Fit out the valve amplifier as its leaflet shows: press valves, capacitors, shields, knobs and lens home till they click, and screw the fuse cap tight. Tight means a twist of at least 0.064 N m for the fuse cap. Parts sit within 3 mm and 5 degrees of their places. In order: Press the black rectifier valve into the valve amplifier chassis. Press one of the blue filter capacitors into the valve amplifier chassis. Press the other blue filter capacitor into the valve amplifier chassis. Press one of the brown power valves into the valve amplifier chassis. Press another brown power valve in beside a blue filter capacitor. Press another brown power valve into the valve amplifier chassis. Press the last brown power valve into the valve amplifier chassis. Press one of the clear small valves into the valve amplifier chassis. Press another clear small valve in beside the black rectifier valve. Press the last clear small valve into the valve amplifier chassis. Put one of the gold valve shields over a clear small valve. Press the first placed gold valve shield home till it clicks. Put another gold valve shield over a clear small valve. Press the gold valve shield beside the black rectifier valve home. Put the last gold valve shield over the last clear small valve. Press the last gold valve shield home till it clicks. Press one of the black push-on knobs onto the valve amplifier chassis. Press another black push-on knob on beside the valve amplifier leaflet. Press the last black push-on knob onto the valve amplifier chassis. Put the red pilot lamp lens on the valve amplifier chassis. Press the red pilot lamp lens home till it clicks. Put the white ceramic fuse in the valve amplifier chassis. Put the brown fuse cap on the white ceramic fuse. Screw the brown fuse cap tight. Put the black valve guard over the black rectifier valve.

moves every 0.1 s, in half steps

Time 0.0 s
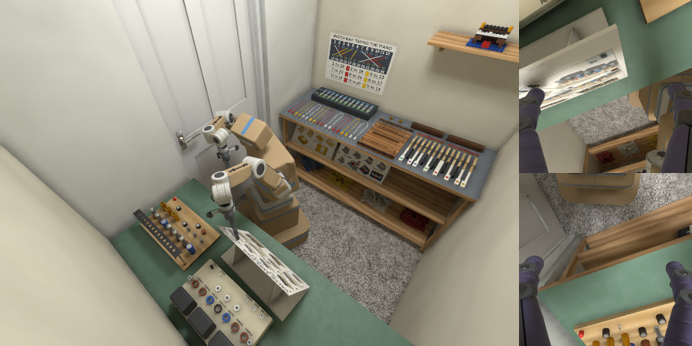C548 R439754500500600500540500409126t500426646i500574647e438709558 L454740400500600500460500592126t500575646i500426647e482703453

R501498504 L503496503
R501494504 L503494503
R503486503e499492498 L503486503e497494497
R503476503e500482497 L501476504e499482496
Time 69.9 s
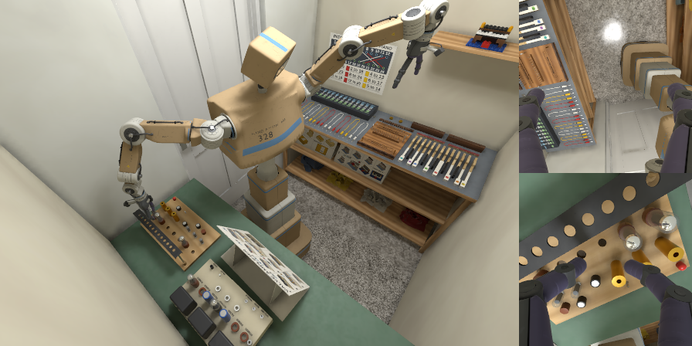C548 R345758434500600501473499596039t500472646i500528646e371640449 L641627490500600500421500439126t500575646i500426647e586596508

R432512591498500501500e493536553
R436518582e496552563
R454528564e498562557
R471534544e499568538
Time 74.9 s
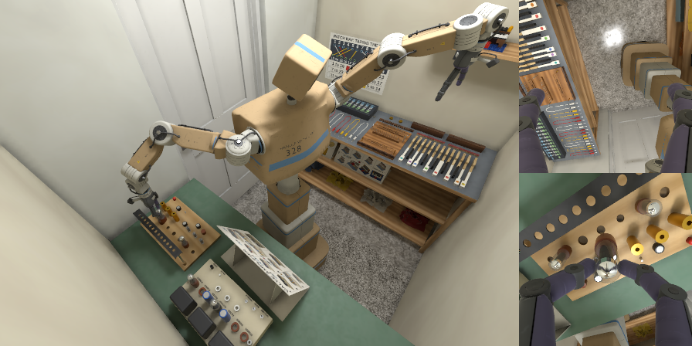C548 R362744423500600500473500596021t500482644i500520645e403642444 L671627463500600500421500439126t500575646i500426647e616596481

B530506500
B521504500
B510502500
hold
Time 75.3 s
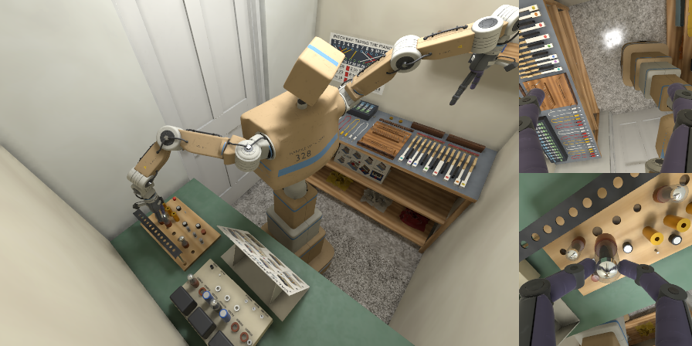C548 R369744417500600500473500596021t500482644i500520645e410642437 L678627457500600500421500439126t500575646i500426647e622595475

hold
hold
hold
hold
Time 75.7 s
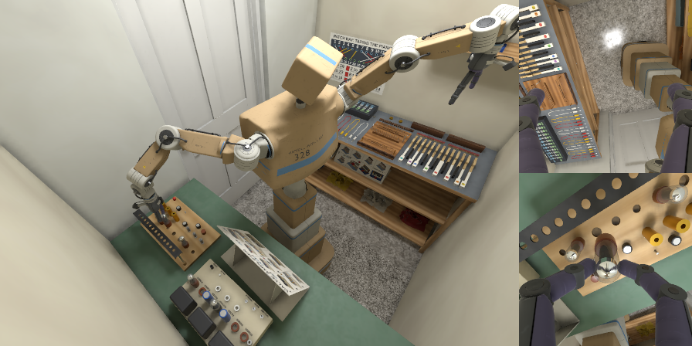C548 R368744417500600500473500596021t500482644i500520645e410642437 L677627458500600500421500439126t500575646i500426647e623596475

hold
hold
hold
hold
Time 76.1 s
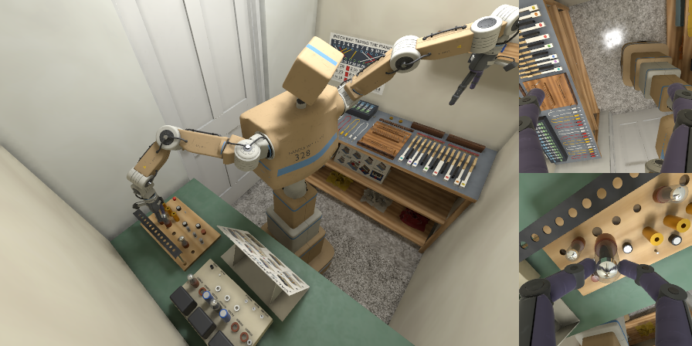C548 R369744417500600500473500596021t500482644i500520645e410642437 L678627457500600500421500439126t500575646i500426647e623596475

hold
R516496496e503488501
R532496488e505470497
R559494479e509452491
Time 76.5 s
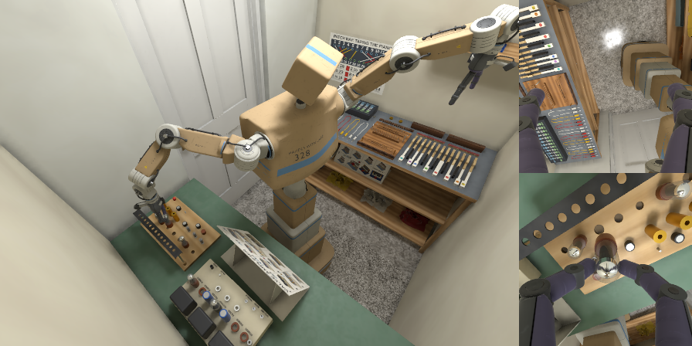C548 R371744416500600500472500596021t500482644i500520645e410639437 L678627457500600500421500439126t500575646i500426647e623596475

R583492469e511444486
R598492459e511448483
R600492454e510452468
R598494450e509456448
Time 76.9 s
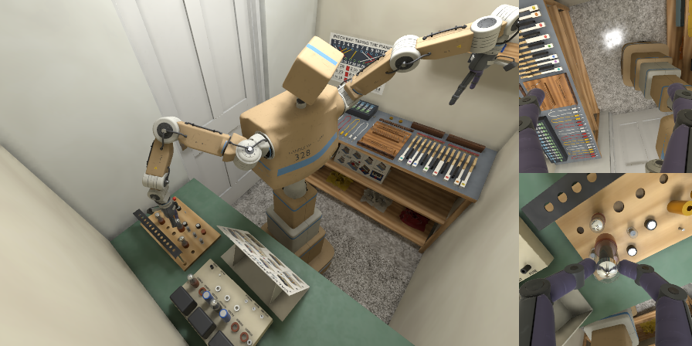C548 R390743408499600500473499596021t500482644i500520645e413628433 L678627457500600500421500439126t500575646i500426647e623596475

R600492445e510456427
R593492441e510464419
R592494438499502498500e507480427
R590494434
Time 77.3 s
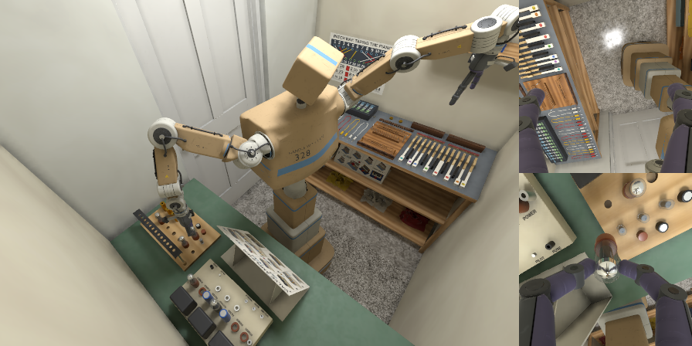C548 R410742395499600500473500596021t500482644i500520645e415621417 L678627457500600500421500439126t500575646i500426647e623596475

R583492430
R581492425
R576494421
R572494416
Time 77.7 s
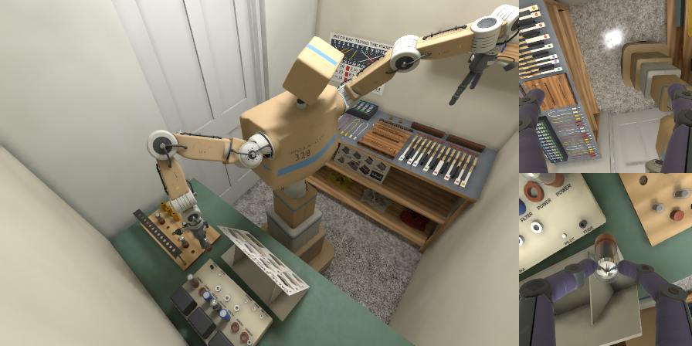C548 R427741379500600500473500596021t500482644i500520645e416622404 L678627457500600500421500439126t500575646i500426647e623596475

R567492412e505536435
R561492408e506544436
R559492405
R552492404
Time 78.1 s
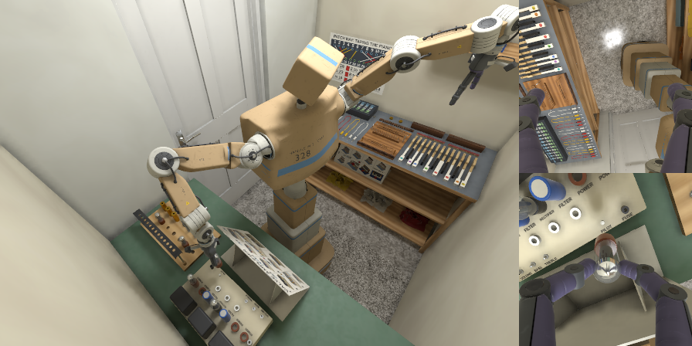C548 R440740360500600500473500596021t500482644i500520645e417631391 L678627457500600500421500439126t500575646i500426647e623596475

R550492400
R542492398
R536492403
R524494432498502501500
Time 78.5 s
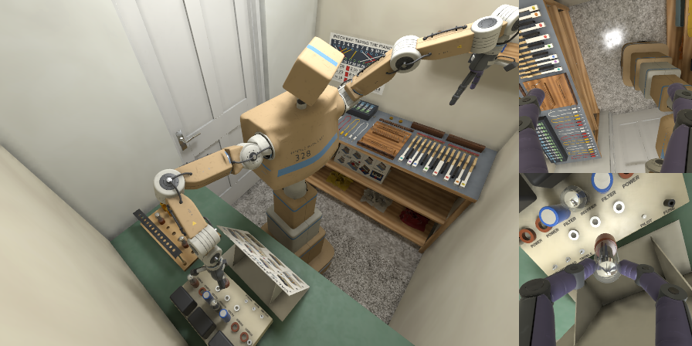C548 R449739338500600501474500596021t500482644i500520645e422644377 L678627457500600500421500439126t500575646i500426647e623596475

R514496461
R507496478
R506494481
R505494479
